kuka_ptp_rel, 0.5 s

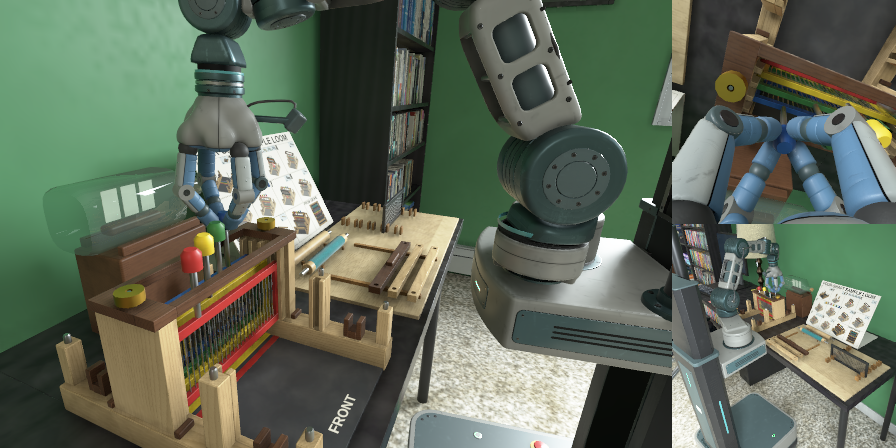R joints -69 61 22 85 -4 71 -45, 541 222 218, 3 3 -100, 55 83 4, 15, tips 0 -17 155, 17 0 156, 0 18 156, -17 0 157. Torso joints 508. Base. Camera 268 679 388, 23 -92 -33, -97 -25 2

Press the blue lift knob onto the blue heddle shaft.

PTP_REL {A1 -0.01, A2 0.02, A3 -0.01, A4 0.06, A5 0.01, A6 -0.06, A7 -0.02}
GRIP(36.2)
SET_thumb({thumb_x 0.0, thumb_y -20.8, thumb_z 5.5})
SET_index({index_x 25.8, index_y 0.0, index_z 7.6})
SET_middle({middle_x 0.0, middle_y 24.5, middle_z 7.4})
SET_ring({ring_x -24.5, ring_y 0.0, ring_z 7.7})
